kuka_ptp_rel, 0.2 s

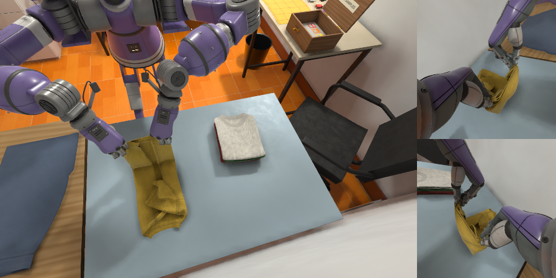R joints 120 45 -86 106 81 -63 32, 533 -76 178, -13 4 -99, 83 56 -8, 0, tips 15 40 125, 22 53 127, 4 50 126, -13 47 122. L joints 140 39 -112 109 83 -50 49, 525 52 178, -12 -6 -99, -88 46 8, 0, tips 15 -38 126, 21 -52 126, 3 -49 127, -13 -47 121. Torso joints 391. Base. Camera 872 101 758, -45 15 -88, 26 97 4

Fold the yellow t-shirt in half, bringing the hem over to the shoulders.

R: PTP_REL {A1 -0.27, A2 -0.58, A3 -0.09, A4 -1.39, A5 0.34, A6 0.19, A7 -0.88}
L: PTP_REL {A1 -0.53, A2 -0.45, A3 -0.01, A4 -1.33, A5 0.63, A6 0.26, A7 -1.06}
SET_base({forward 14.9, left 0.1, turn_left -0.01})
